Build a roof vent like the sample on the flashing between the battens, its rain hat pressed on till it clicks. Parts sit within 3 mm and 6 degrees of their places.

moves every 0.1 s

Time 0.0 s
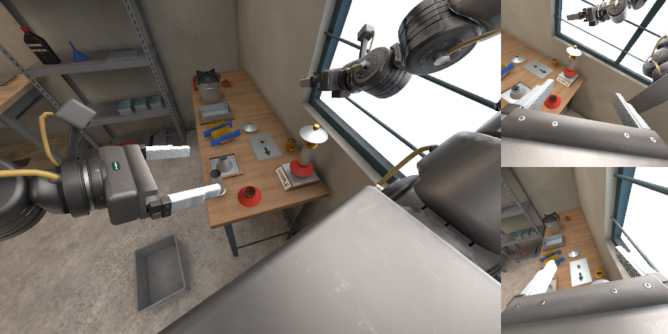C550 R554554382483542589598495521110e599472297 L478555293574541553560492421110e375494236

hold
B505500502
B518500507
B534500514
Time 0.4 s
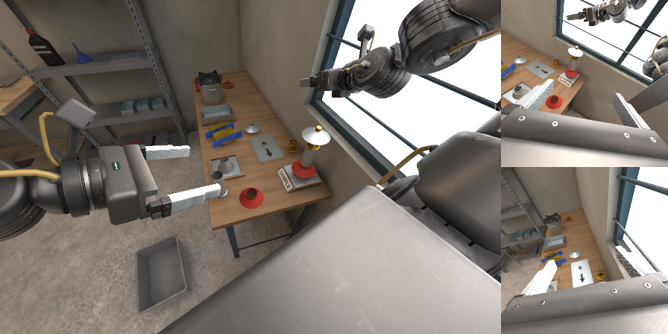C550 R554553382483542589598495521110e597472299 L478554294574541553560493421110e374495238

B545501519
B551501521
R495502505 B549501519
B541501516
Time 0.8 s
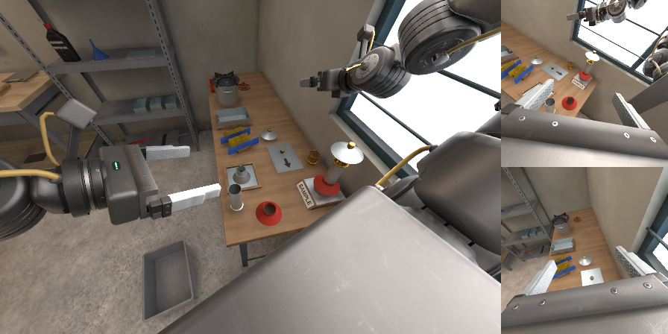C551 R554554382484543589598495521110e602472292 L479555293575541552560492421110e378494233

B527500511
B513500502
B510500488
B519500473
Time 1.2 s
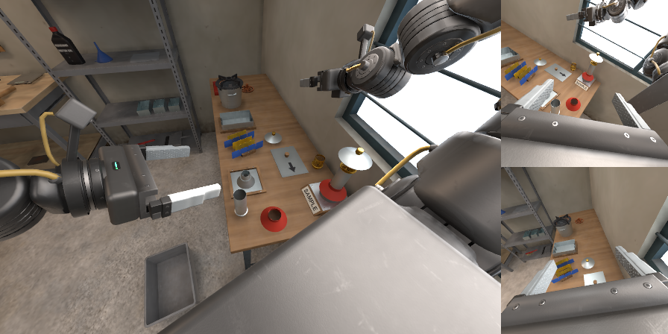C550 R554553382483542589598495520110e597472299 L478554294574541553560493421110e375495236

R502501502 B527499464
B524499469
B513500485
R499499498
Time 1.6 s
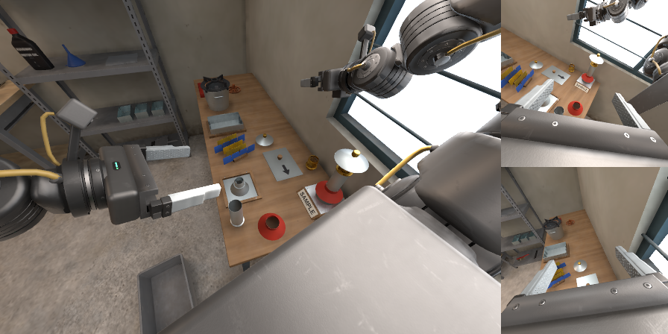C551 R554555381484544589598495521110e601472293 L479555293575542552560491421110e377494233

hold
hold
hold
hold
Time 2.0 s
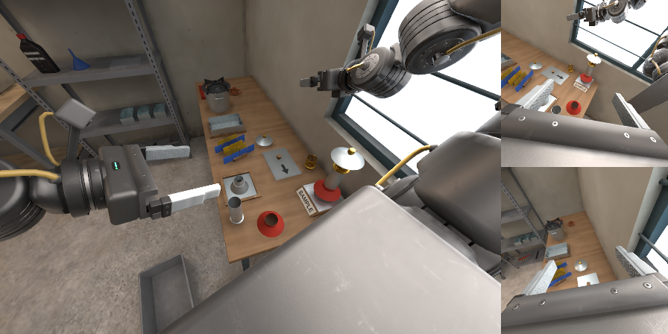C550 R554553382483542589598495521110e598472299 L478554294574541553560493421110e375495238

hold
hold
hold
hold
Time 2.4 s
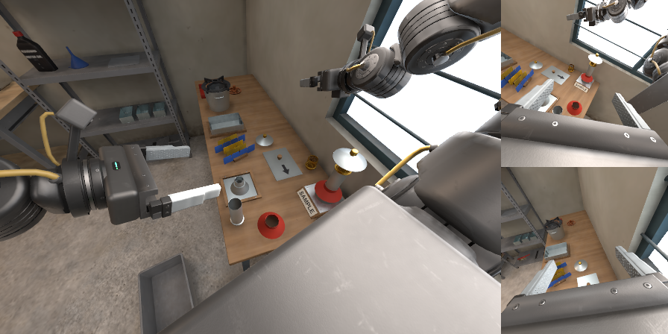C551 R554554382483543589598495521110e599472297 L478555293575541552560492421110e375494236

hold
L500512505498498502474
L501526510496496504500
L503540512495495506500
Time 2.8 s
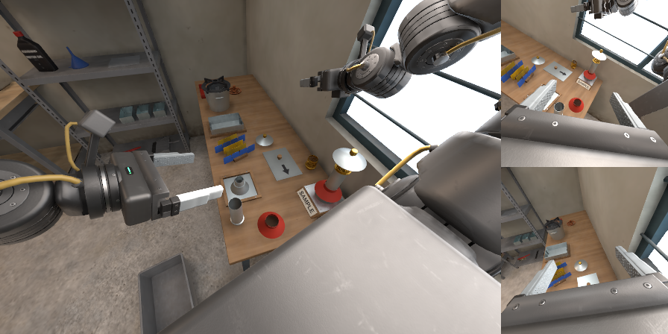C551 R554554382483543589598495521110e599472297 L479562295571546554563492423094e378495240

L504548513494493507500e524508539
L504554513493492508500e532508543
L504556513493492509500
L504556514492492509500
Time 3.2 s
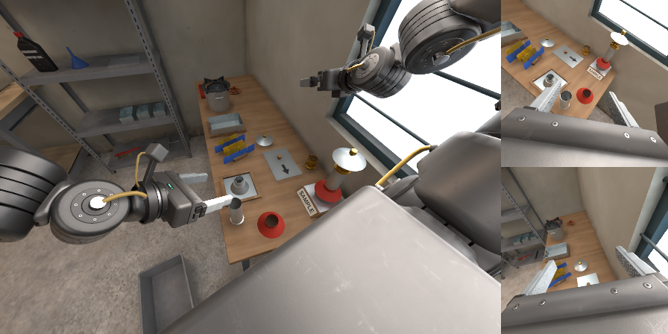C550 R554554382483542589598495520110e598472297 L480584301559559555572492431084e389500258

L504556515492491509500e543514541
L503556514493491509500e547515539
L503555513493491509500e546519536
L503555513492492509500e537530532
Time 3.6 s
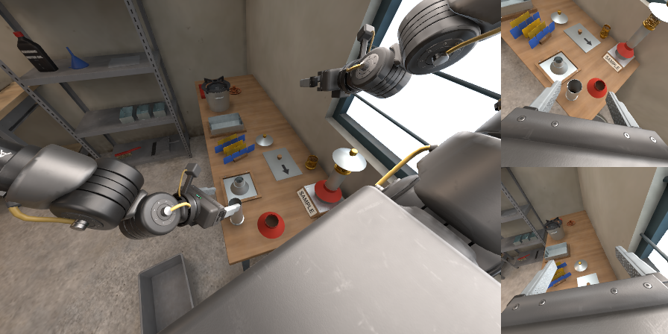C550 R554554382483542589598495520110e598472297 L482608307544572554581495442084e406508274

L504555513492492509500e525543529
L503552512493492508500e517552525
L502547511494492507500e512553520
L501536508495494506500e507545513
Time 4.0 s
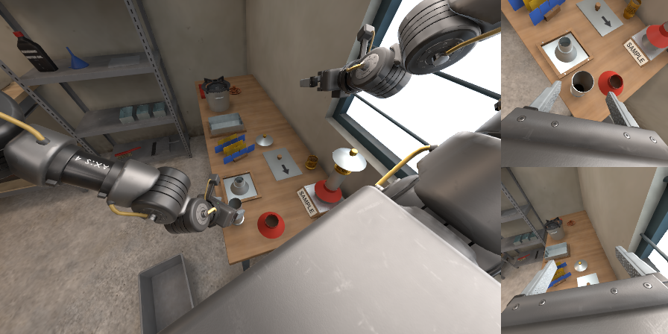C551 R554554382483543589598495521110e599472297 L483629312530581550587498451084e414528285

L501524505497496504500e503533507
L501511502499498502500e502516503
Le501506501
hold
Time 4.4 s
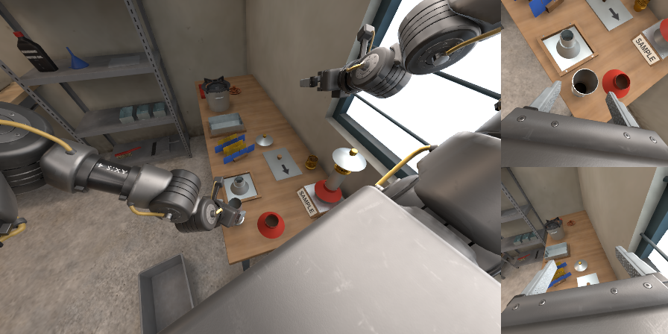C550 R554554382483542589598495521110e598472297 L484634313526583550589500453084e415537287

L499500500
hold
hold
hold
L503507504e498513501
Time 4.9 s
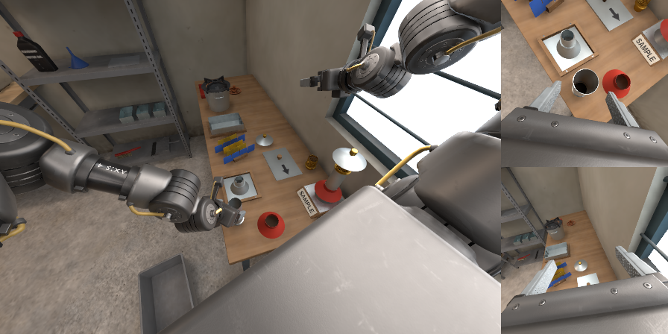C550 R554554382483542589598495521110e599472297 L484634313526583550589500454084e415537287

L505515508e496526501
L505520511e497530502
L505520512500500500482e500526501
L506518511e500526500
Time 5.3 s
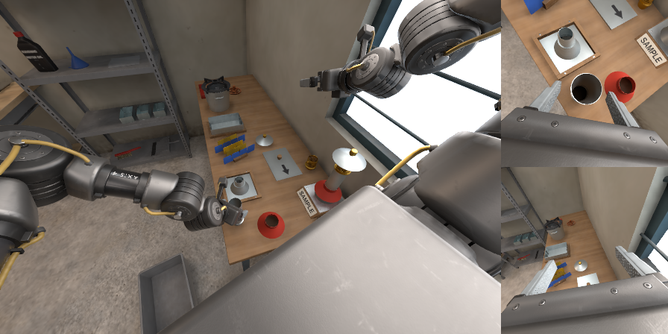C550 R554554382483543589598495521110e599472297 L486641318526583550589500454084e414548287

L506516508e497529498
L503509504e498518498
Le498507499
L499500500
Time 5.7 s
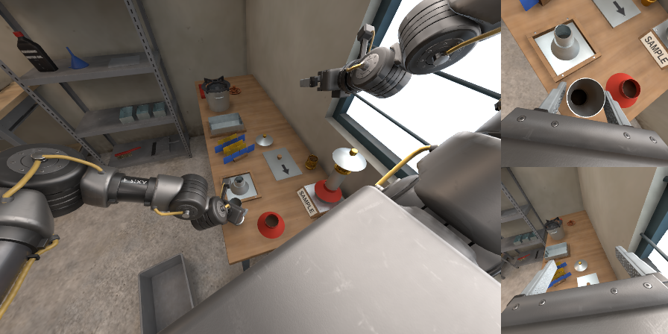C550 R554554382483543589598495521110e599472297 L487645320526583550589500454066e413556287

L500499500500500500477
L500500500
hold
hold
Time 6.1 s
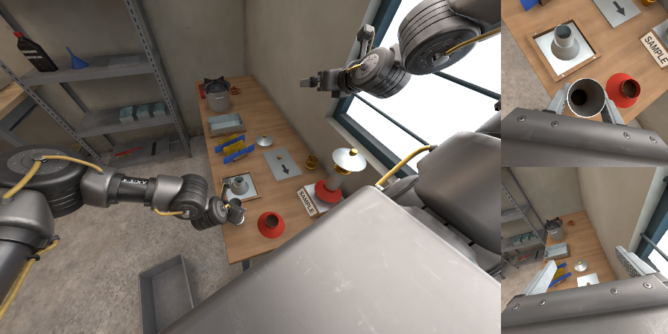C550 R554554382483542589598495521110e599472297 L487646320526583550589500453051e413556287

hold
hold
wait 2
L500490500
L500479503
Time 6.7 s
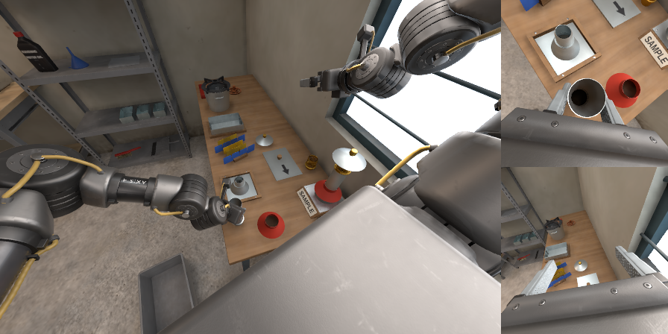C550 R554554382483542589598495521110e599472297 L487644320526583550589500454051e413555287

L500470512500501500500
L500466521
L501465530500501500500
L501467536500502500500
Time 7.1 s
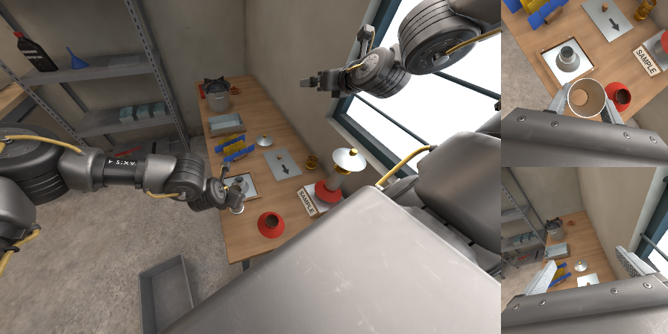C550 R554554382483542589598495521110e599472297 L487631328527583549588500452051e413544287

L501472542
L501477545501502500500
L501486547501502500500
L501494546501502499500e517501505
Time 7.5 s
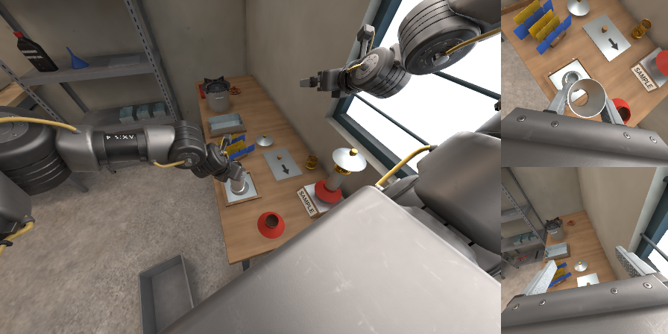C550 R554554382483542589598495520110e599472297 L488622347528583548586500450051e417539288

L501501540
L500505531501501500500
L500511518
L500513508
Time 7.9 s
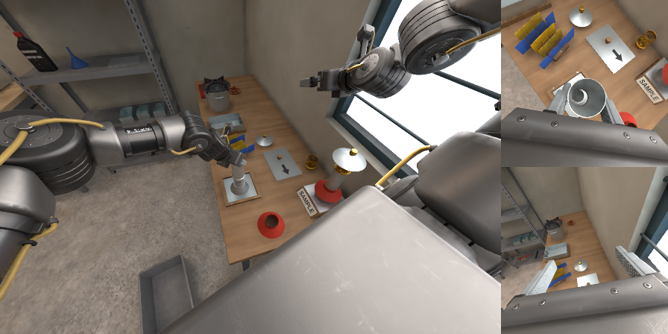C551 R554554382483543589598495521110e598472297 L488624360529583548586500448051e423542289

L500509502
L499503500
hold
hold
hold
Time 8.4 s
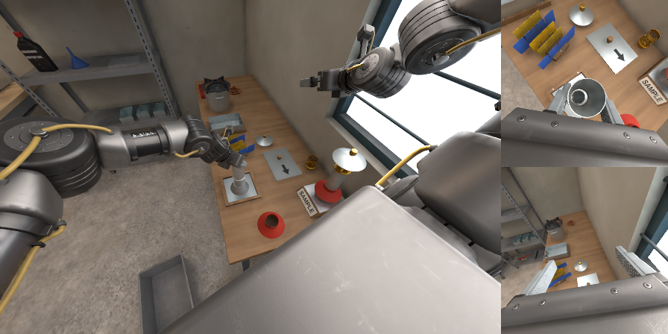C550 R554554382483542589598495521110e599472297 L488626361529582548586500448051e424544290

L500504500
L500508500499500500500
L500511500
L500511500
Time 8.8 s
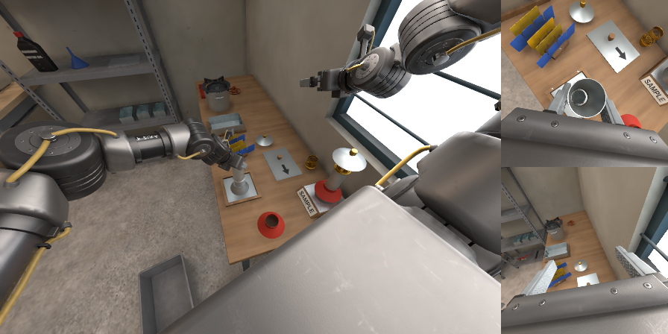C550 R554554382483542589598495521110e599472297 L488630361529583548586499448051e425547290

L500512500
L500512499
L500512499
L500511499
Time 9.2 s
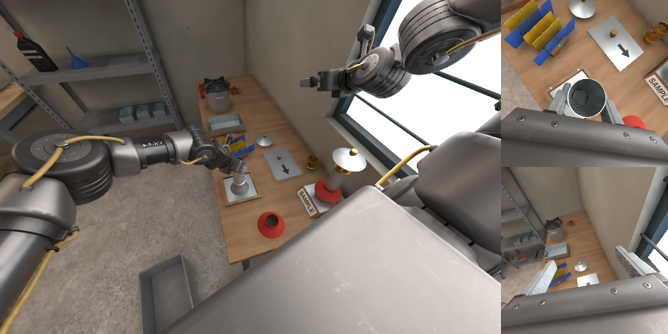C550 R554554382483542589598495521110e599472297 L488635361529583548586499448051e426550290

L500506500
hold
hold
hold
L500500500500500500500
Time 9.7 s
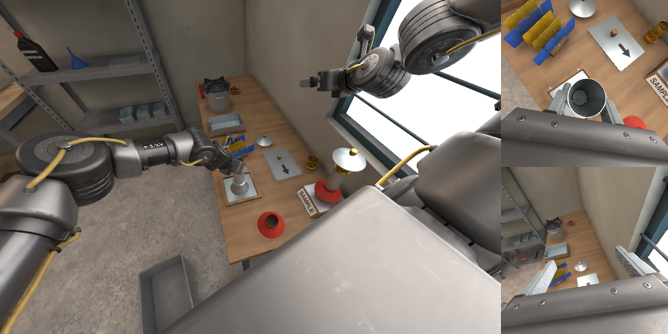C550 R554554382483542589598495521110e599472297 L488636362529583548586500448051e426552290

hold
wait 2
L500500500500500500514
hold
hold
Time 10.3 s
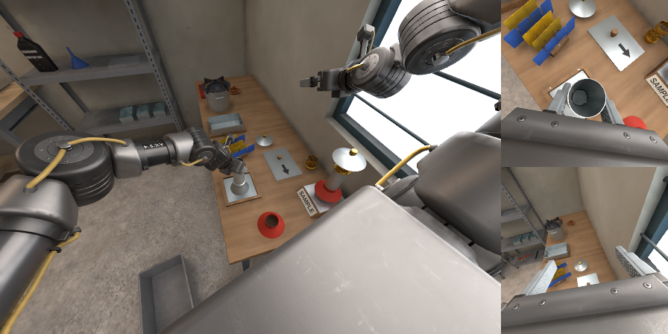C550 R554554382483542589598495521110e599472297 L488635361529583548586500448058e426551290

hold
L499500499500500500512
L495497493
L490493484
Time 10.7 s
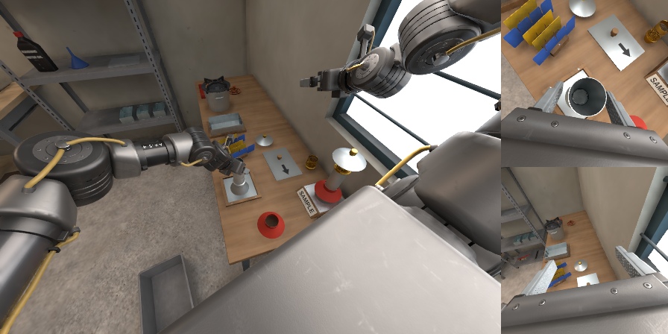C551 R554554382483542589598495521110e598472297 L487635360529583548586500448077e424551290

L484488476
L481484469500501500512
L484486466
L491491466501501499500
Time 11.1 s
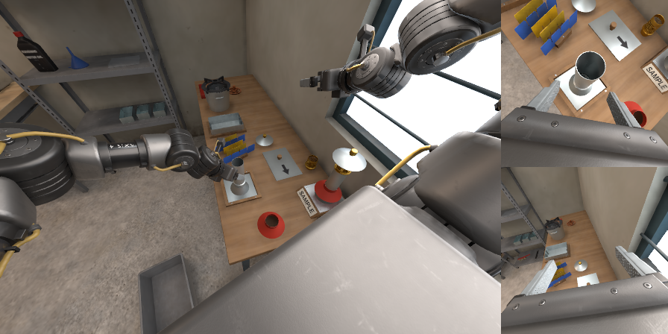C550 R554554382483542589598495521110e599472297 L481630348529583548585500448089e412545286

L506501468503502497500
L520511470505504496500
L531519471506504496500
L536522472506504495500e508529503
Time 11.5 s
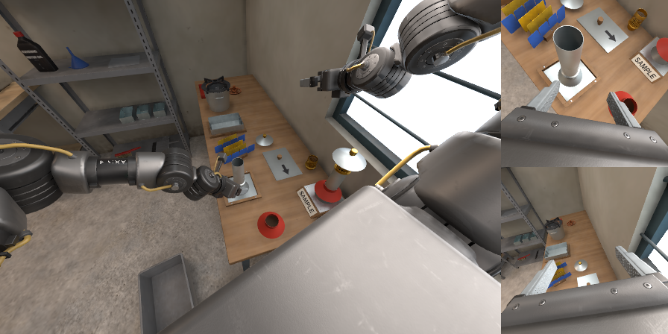C550 R554554382483542589598495521110e599472297 L487633336535578552583500444089e408550285

L539524471507505494500e512533502
L539524471507505494500e512538500
L538524470507505495500
L538523471508505495500e508554491
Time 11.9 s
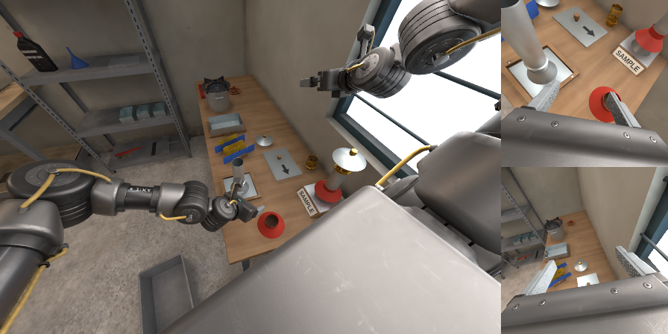C550 R554554382483543589598495521110e598472297 L504643323545569557579499439089e413566285

L536522472507505495500e506560485
L532521474506504495500e506559481
L525516480505503496500e506547482
L517511486504502497500e504535484
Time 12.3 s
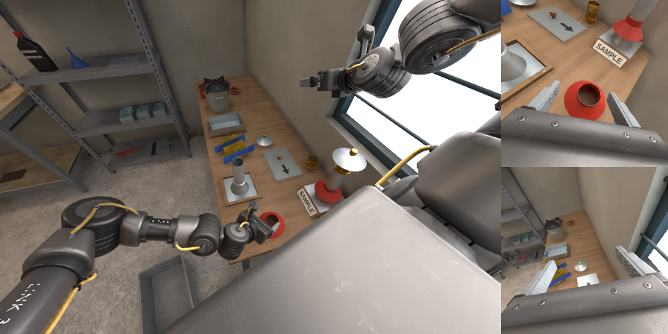C550 R554554382483543589598495521110e599472297 L517652313552561560575500434089e417589279

L510505492e502520490
L504502497501501499500
hold
hold
